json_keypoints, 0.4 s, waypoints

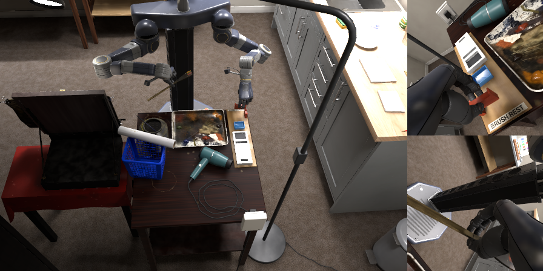R 272 -120 173, 1 41 -91, -99 -11 -6, 7, tips 14 36 124, 24 57 125, 7 60 125, -10 43 57, -21 40 53. L 432 236 89, 1 0 -100, -97 24 -1, 7, tips 15 -36 124, 24 -57 125, 6 -57 125, -10 -40 59, -21 -40 53. Base. Camera 1636 -310 1505, -58 16 -79, 24 97 2
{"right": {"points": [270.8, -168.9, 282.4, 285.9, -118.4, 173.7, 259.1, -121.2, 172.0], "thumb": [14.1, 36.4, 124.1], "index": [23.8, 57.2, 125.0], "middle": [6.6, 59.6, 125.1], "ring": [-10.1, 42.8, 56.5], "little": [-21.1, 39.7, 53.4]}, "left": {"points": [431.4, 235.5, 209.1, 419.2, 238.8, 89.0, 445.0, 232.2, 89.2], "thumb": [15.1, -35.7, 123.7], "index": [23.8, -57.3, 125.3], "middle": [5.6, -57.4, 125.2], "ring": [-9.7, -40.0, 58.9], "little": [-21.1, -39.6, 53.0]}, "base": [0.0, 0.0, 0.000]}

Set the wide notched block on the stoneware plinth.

{"right": {"points": [271.5, -169.7, 282.6, 283.0, -118.9, 174.1, 263.2, -121.0, 172.8], "thumb": [14.9, 49.3, 119.1], "index": [22.8, 51.8, 123.2], "middle": [6.2, 54.1, 123.1], "ring": [-10.7, 42.4, 55.6], "little": [-20.9, 40.6, 53.2]}, "left": {"points": [523.6, 210.3, 211.7, 515.2, 212.8, 91.6, 534.6, 207.8, 91.9], "thumb": [17.1, -54.9, 115.9], "index": [21.5, -47.5, 121.7], "middle": [5.2, -47.9, 121.0], "ring": [-9.7, -41.0, 56.9], "little": [-20.6, -39.6, 52.7]}, "base": [-0.2, -0.5, 0.000]}
